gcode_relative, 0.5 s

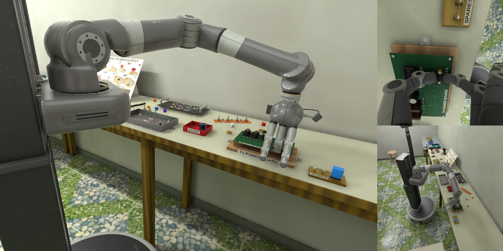R 639 -234 842, 0 0 -100, -89 -46 0, 13, tips 0 -20 158, 30 120 161, 0 16 159, -30 125 157. Camera -12 -619 1171, 52 78 -36, 84 -54 5

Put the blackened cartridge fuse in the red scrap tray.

G91 G1 X0.0 Y0.0 Z0.0 A0.0 B0.0 C0.0 S3.6
M100 (thumb) 0.0 5.2 -0.1
M100 (index) 0.0 1.2 -1.3
M100 (middle) 0.0 -5.6 0.1
